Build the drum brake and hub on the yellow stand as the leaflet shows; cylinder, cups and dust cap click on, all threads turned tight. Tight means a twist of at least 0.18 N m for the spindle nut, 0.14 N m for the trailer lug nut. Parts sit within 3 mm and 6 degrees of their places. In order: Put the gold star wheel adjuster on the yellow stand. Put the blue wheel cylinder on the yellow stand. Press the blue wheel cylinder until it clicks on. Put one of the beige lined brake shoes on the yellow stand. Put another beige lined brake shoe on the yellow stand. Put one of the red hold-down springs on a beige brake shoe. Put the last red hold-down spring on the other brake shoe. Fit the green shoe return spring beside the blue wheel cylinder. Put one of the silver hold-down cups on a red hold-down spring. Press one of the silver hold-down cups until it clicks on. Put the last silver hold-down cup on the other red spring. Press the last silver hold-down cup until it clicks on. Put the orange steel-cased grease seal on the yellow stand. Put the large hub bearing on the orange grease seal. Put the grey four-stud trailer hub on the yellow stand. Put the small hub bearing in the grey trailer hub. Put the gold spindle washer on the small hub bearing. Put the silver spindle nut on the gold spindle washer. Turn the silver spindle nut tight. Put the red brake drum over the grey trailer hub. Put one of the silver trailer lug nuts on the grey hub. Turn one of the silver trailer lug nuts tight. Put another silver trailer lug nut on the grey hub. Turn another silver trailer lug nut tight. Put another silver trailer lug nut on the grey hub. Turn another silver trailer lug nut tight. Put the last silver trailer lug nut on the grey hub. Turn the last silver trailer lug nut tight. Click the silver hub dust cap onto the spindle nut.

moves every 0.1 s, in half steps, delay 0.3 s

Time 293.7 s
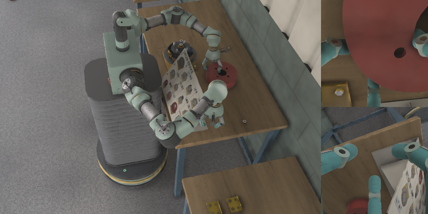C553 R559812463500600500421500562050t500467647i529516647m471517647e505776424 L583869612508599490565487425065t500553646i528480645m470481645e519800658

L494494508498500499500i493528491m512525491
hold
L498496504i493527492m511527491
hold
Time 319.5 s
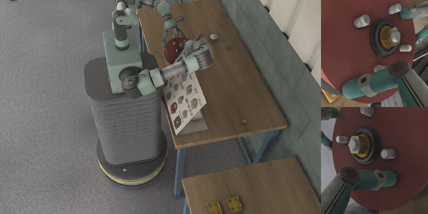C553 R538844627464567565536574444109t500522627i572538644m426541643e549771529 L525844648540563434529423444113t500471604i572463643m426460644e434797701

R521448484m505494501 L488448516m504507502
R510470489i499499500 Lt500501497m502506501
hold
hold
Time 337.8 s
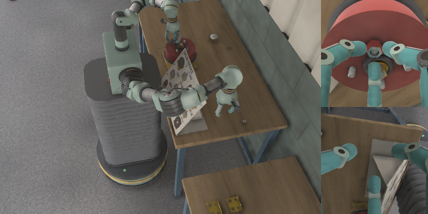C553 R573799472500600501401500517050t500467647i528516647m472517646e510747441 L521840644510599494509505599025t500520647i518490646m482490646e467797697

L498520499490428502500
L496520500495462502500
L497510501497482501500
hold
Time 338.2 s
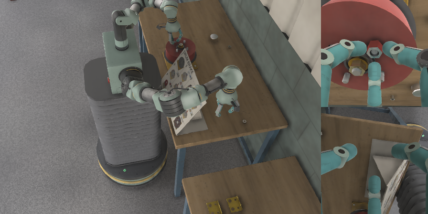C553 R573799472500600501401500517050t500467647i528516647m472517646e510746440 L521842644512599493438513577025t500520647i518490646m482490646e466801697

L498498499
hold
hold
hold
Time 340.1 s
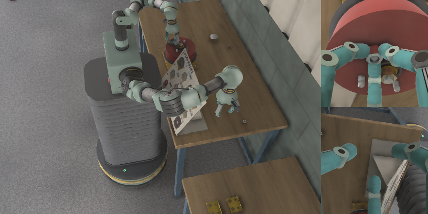C553 R573799472500600500401500517050t500467647i528516647m472517646e510746440 L521844644512599492565498576013t500514646i512493645m487493646e465797698

L497496501517644488500t500483491i484510490m519509489
L497496501517644488500t500481490i482511489m520510488
L497496501517646488500t500483491i484510490m518509490
L497496501517646488500t500484492i486509492m515507492
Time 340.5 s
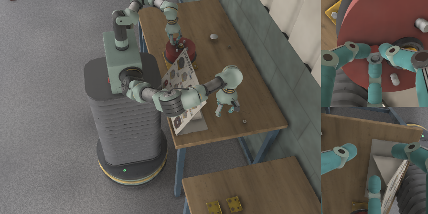C553 R573799472500600501401500517050t500467647i528516647m472517646e510746440 L521844644511599493599489510013t500515647i513493645m487493646e465795698

L497496501517646488500
L498496499517646488500t500482490i483510489m517509490
L498498499517646488500t500481489i480511487m518510489
L498496499517646488500t500480488i479511486m519511488
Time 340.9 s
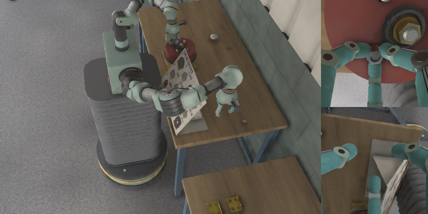C553 R573799472500600501401500517050t500467647i528516647m472517646e510746441 L521844644511599493571487431013t500515647i513493646m488493645e464792698

L497496501517646488500t500480489i479512486
L498496499517646488500m518512489e501482498
L498496499517646488500
L498496499517646488500
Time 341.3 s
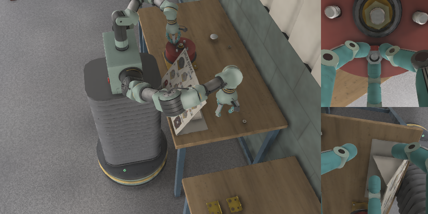C553 R573799472500600500401500517050t500467647i528516647m472517646e510746441 L521844644511599493492494401013t500515647i514493646m489493645e464790698

L498496499517638488500
L498496499511598492500
Lt500482490i478513485
Lt500484491i481512487m515512490
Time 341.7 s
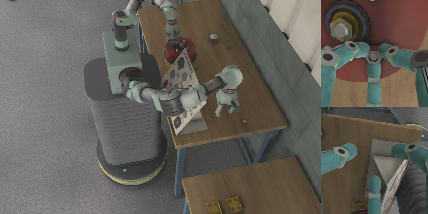C553 R573799472500600500401500517050t500467647i528516647m472517646e510746441 L521844644511599493413506451013t500514646i514493646m488492645e464787698

L498496499501504498500t500487494i485510490m512510493
hold
Li484510490
L498498499498498499500t500493497i492505496m506505497
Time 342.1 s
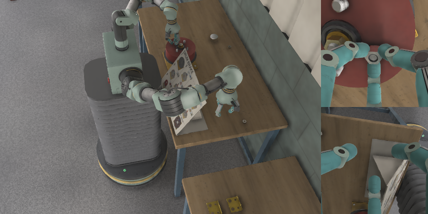C553 R573799472500600500401500517050t500467647i528516647m472517646e510746441 L521844644511599493402510481013t500514646i514492646m488492646e464786698

L497498501498496499500t500499500i500500501m501500500
L497490501497486501500t500501500i501499500m499499500
L498478499496470503500t500502499i502499499m498499499
L498474499494442504500t500503499i502499499m497499499
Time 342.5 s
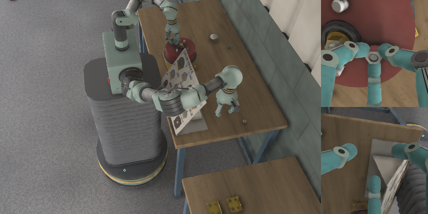C553 R573799472500600501401500517050t500467647i528516647m472517646e510746441 L521844644512599493402510481015t500515647i514492647m487492646e463786698

L498480499488406506500
L497490501485380508500t500502500m499499500
L497496501484366510500t500502500m499500501e504506500
L497498501484362510500m499500501
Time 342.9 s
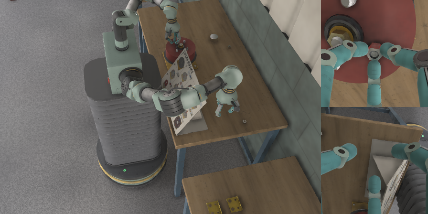C553 R573799472500600501401500517050t500467647i528516647m472517646e510746441 L521841644512599493406508466019t500517646i516491646m485491646e464786698

L498498499484360510500i500499500
L498500499482360509500m499500500
L498498499482360509500
L498498499482362509500
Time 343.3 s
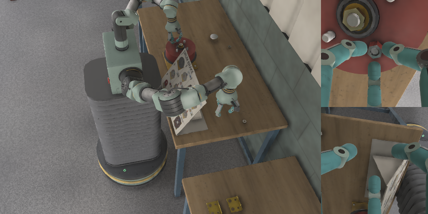C553 R573799472500600500401500517050t500467647i528516647m472517646e510746441 L521840644512599493455499411023t500520646i517491647m483490646e464787698

L497498501484362510500
L497498501483360512500
L498498499483360512500e507510499
L498498499482360509500
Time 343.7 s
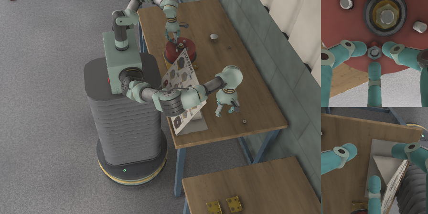C553 R573799472500600501401500517050t500467647i528516647m472517646e510746441 L521840644512599493535489407024t500520646i517490647m483490646e464790698

L498498499484360510500
L498496499484360510500
L496498498484360510500
L498498499484362510500
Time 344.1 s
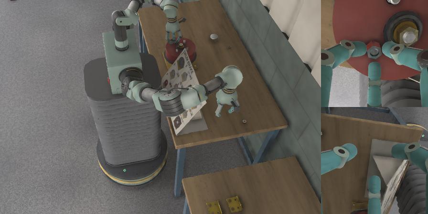C553 R573799472500600501401500517050t500467647i528516647m472517646e510746441 L521841644512599492593486465024t500520646i517490647m482490646e465792698

L497498501482362509500e503510499
L497498501482360509500
L497498501482360509500
L498498499483360512500
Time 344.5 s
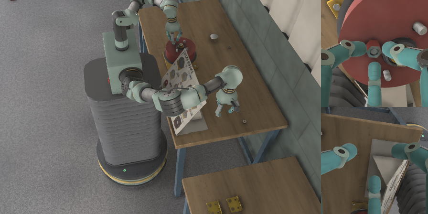C553 R573799472500600501401500517050t500467647i528516647m472517646e510746441 L521840644512599493589493546024t500520646i517490647m482490646e465794698

L498498499484360510500
L498498499484360510500
L498498499484360510500
L498504499485378508500
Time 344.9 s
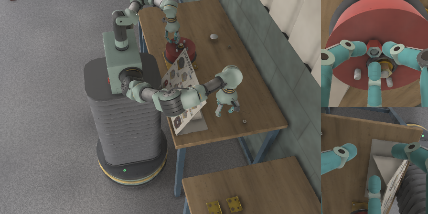C553 R573799472500600501401500517050t500467647i528516647m472517646e510746441 L521840644512599493526504596024t500520646i517490647m482490646e465796698

L498516499488410506500
L497522501492446503500
L497516501496474503500
hold
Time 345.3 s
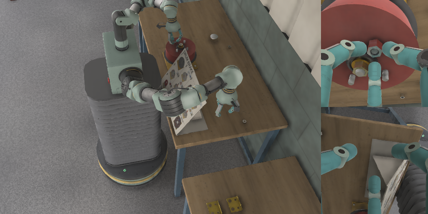C553 R573799472500600501401500517050t500467647i528516647m472517646e510746441 L521841644512599493448512585024t500520646i517490647m482490646e467800697

L498498499
hold
hold
hold
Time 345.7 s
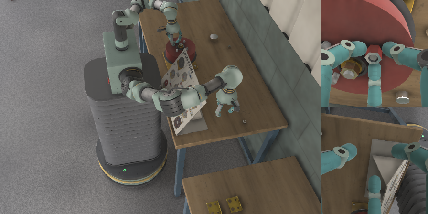C553 R573799472500600501401500517050t500467647i528516647m472517646e510746441 L521844644512599493429513569024t500520646i517490647m482490646e466802697

L498498499500502500500t500497500i496503500m503502500
L498498499501504498500t500496500m504502500
L498498499501508498500t500496500i495503500m504502500
L497498501501518498500t500496500i495503499m504502500
L497498501506556496500t500498499i496503498m504502498
L497498501512598493500t500492496i487508493m512507493
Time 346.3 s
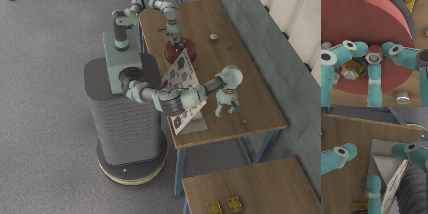C553 R573799472500600501401500517050t500467647i528516647m472517646e510746441 L521844644512599493430513570019t500517646i515491647m484491646e466802697

L498498499516628490500t500485492i480513486m520511487
L497498501517640488500t500484491i478514484m522512485e497474501
L497498501517644488500m522511486
L497496501517646488500i480513486
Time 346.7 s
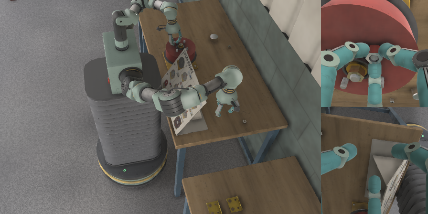C553 R573799472500600501401500517050t500467647i528516647m472517646e510746441 L521844644512599493452512587015t500515646i513492647m486493646e466801698

L497496501519646489500
L498496499519646489500m523510486
L498496499519646489500
L498496499517646488500t500486493i484512490m520507489
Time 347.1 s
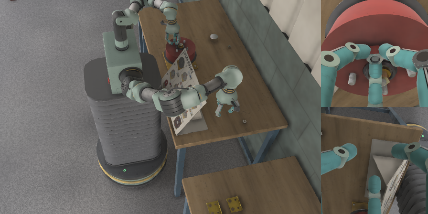C553 R573799472500600500401500517050t500467647i528516647m472517646e510746441 L521844644512599492544502590013t500515646i511493646m486494646e465797698

L498496499517646488500t500489494i488510492m517505491
L498496499517646488500t500487494i487510492m518505491
L498496499517646488500t500485492i484511490m520506489
L498496499517646488500t500483491i481512488m521508488
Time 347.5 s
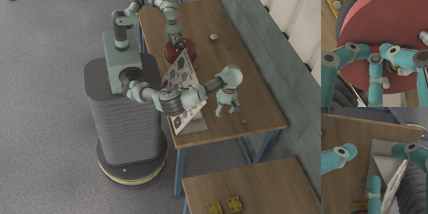C553 R573799472500600500401500517050t500467647i528516647m472517646e510746441 L521844644511599493597491524013t500516646i511493646m486494646e465794698

L498496499518646486500t500483490i480513486m521509487e498482499
L498496499518648486500
L498496499517648488500t500483490m520509488
L498496499517646488500
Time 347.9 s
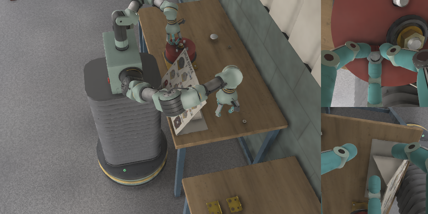C553 R573799472500600500401500517050t500467647i528516647m472517646e510746441 L521844644511599493580487442013t500516646i513494646m488494645e464792698

L498496499517646488500
L498496499517646488500
L498496499517646488500i478512486m519510489
L498496499517646488500e501482498
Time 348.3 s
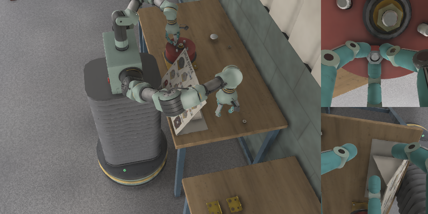C553 R573799472500600500401500517050t500467647i528516647m472517646e510746441 L521844644511599493506492400013t500515646i513494646m488493645e464790698

L498496499517646488500
L498496499517638488500i477513484
L498496499512598493500
L498496499507552495500
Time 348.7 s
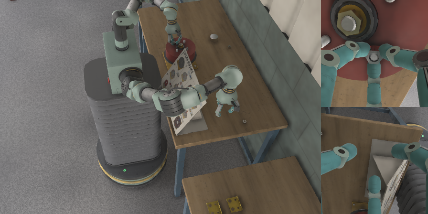C553 R573799472500600500401500517050t500467647i528516647m472517646e510746441 L521844644511599492435502424013t500514645i514493647m488492645e464788698

Lt500487494i480512487m516510491
Lt500490495i483510489m512508493
hold
hold
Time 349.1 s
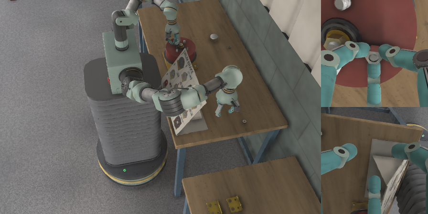C553 R573799472500600500401500517050t500467647i528516647m472517646e510746441 L521844644512599493403510477013t500514645i513493647m488492645e464786698

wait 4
L498494499498498499500t500495498i491505495m507504497
L498492499497492501500t500501500i499500500m501500500
L498482499497478501500t500501500i501499500m499499500
L498472499495458502500t500502500i502499500m498499500
L498474499491426505500i502499499
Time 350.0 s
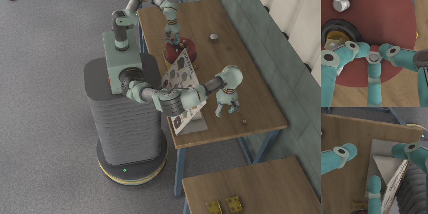C553 R573799472500600500401500517050t500467647i528516647m472517646e510746441 L521844644512599493403510478015t500516646i514493647m487492646e463786698

L498484499487394509500
L497494501484374510500t500501500i502498500m498499500
L497498501484366510500t500502500m498499500
L497498501484362510500t500502501i501499500e504510500
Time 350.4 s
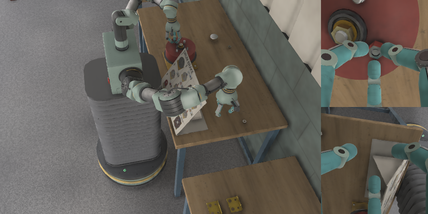C553 R573799472500600501401500517050t500467647i528516647m472517646e510746441 L521840644512599493418506443019t500518646i516491647m485491646e464786698

L496498498484362510500
L496498498484362510500
L498498499482362509500m499500500
L498498499482362509500
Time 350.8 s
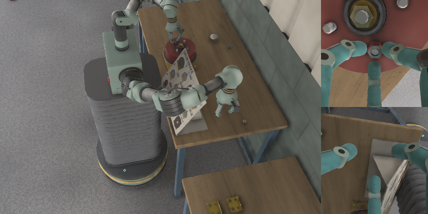C553 R573799472500600501401500517050t500467647i528516647m472517646e510746441 L521840644512599493485495401023t500520646i517490647m483490646e464788698

L497498501484362510500e504510500
L497498501484364510500
L498498499484364510500
L498498499484362510500
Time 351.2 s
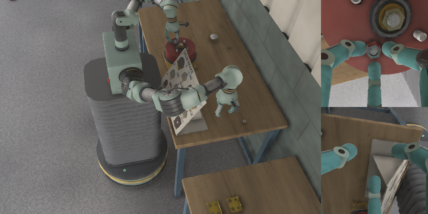C553 R573799472500600501401500517050t500467647i528516647m472517646e510746441 L521840644512599492554487417024t500520647i517490647m483490646e464790698

L498498499484362510500
L498498499484362510500
L498498499482362509500e503510499
L498498499482362509500
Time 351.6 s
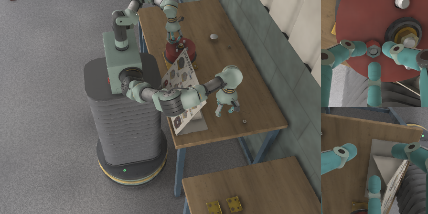C553 R573799472500600501401500517050t500467647i528516647m472517646e510746441 L521840644512599493598487483024t500520647i517490647m483490646e465791698

L497498501484362510500
L497498501484362510500
L498498499484362510500
L498498499484362510500
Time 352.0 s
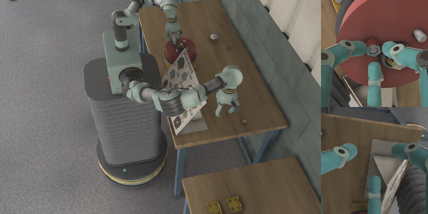C553 R573799472500600501401500517050t500467647i528516647m472517646e510746441 L521840644512599492579495561024t500520647i517490647m483490646e465794698

L498498499484364510500
L498498499482364509500
L498500499482368509500
L497510501488394507500
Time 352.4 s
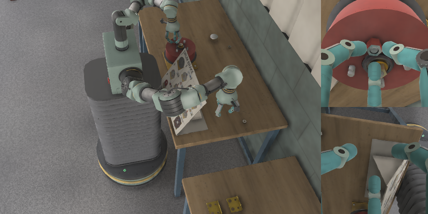C553 R573799472500600501401500517050t500467647i528516647m472517646e510746441 L521840644512599493509506599024t500520647i517490647m483490646e466796698

L497520501490426506500
L497518501496462503500
L498510499497484501500
hold
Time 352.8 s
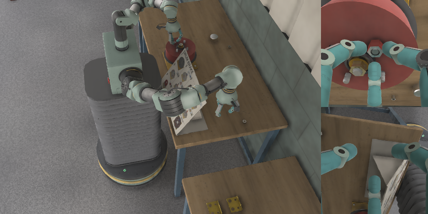C553 R573799472500600501401500517050t500467647i528516647m472517646e510746441 L521842644512599493438513577024t500520647i517490647m483490646e466801697

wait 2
L498498499500502500500t500496500i496502500m503502500
L498498499500504500500t500495500m504502500
L498498499501508498500t500495500i495503500
L498498499503516499500t500499500i495503500m504502500e502488501
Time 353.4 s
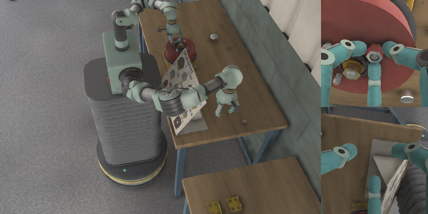C553 R573799472500600501401500517050t500467647i528516647m472517646e510746441 L521844644512599492433514573024t500520647i517490647m483490646e466802697

L498498499507554495500t500498499i499501499m501500500
L498498499512598493500t500492496i491505494m508505495
L497498501516630490500t500485493i483510489m517510490
L497496501517642488500t500480489i478514485m522513485
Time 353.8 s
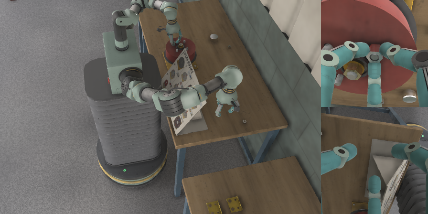C553 R573799472500600500401500517050t500467647i528516647m472517646e510746441 L521844644512599493438513577017t500517647i513492648m486492647e466800698

L498496499517644488500t500481490i479513486
L498496499517644488500
L498496499519644489500i480513487m522511486
L498496499519646489500i481514487
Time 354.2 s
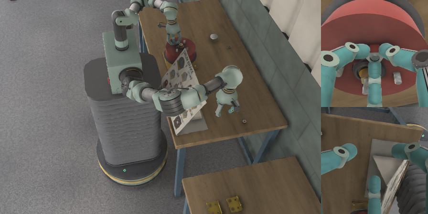C553 R573799472500600501401500517050t500467647i528516647m472517646e510746441 L521844644512599493496508600013t500515646i512492646m487493646e465798698

L498496499519646489500
L498496499517646488500
L498496499517646488500
L498496499517646488500
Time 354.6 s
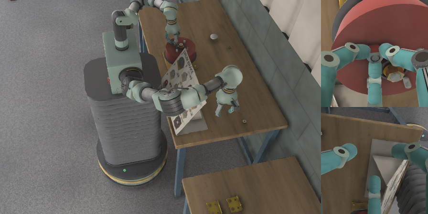C553 R573799472500600500401500517050t500467647i528516647m472517646e510746441 L521844644511599493580495560013t500515647i511493646m487493646e465795698

L498496499517646488500
L499496497517646488500e501478498
L499496497517646488500
L499496497517646488500m520510488
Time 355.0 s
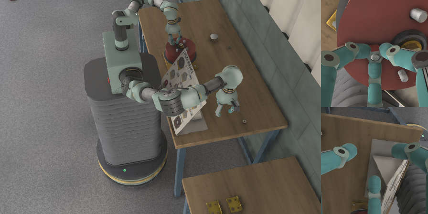C553 R573799472500600500401500517050t500467647i528516647m472517646e510746441 L521844644511599493599488488013t500515647i512493646m487493645e465794698

L499496497517644488500
L498496499517644488500
L498496499517646488500t500481489m518512488
L498496499517646488500
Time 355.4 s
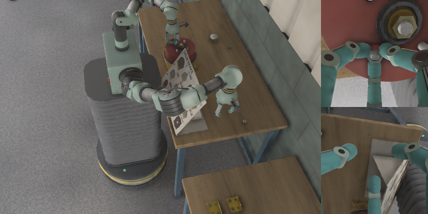C553 R573799472500600500401500517050t500467647i528516647m472517646e510746441 L521844644511599493544489411013t500515647i513493646m488493645e464790698

L498496499517646488500
L498496499517646488500i478514485m518512489
L498496499517646488500
L498496499516638490500e501480498
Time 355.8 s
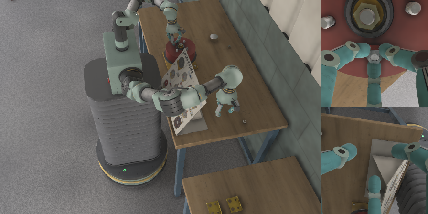C553 R573799472500600500401500517050t500467647i528516647m472517646e510746441 L521844644511599493461498408013t500515646i513493647m488493645e464788698

L498496499511598492500
hold
hold
hold
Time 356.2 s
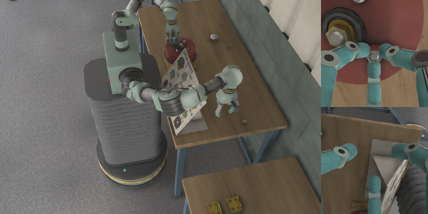C553 R573799472500600500401500517050t500467647i528516647m472517646e509746441 L521844644512599493409508460013t500514646i513493647m488492645e464786698

hold
L498496499500498500500t500487493i483512488m514510491
L498494499500492500500t500495498i494504497m505504498
L498482499497478501500t500501500i501500500m499500500
